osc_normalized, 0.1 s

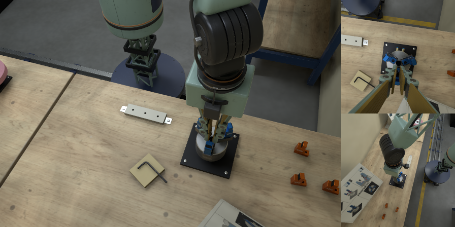R 543 -653 139, 1 0 -100, 100 0 1, 8. Camera 582 -992 778, -22 48 -85, 95 32 -6

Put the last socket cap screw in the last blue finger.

[-0.001, 0.002, -0.021, 0.000, 0.000, 0.000, 1.00]
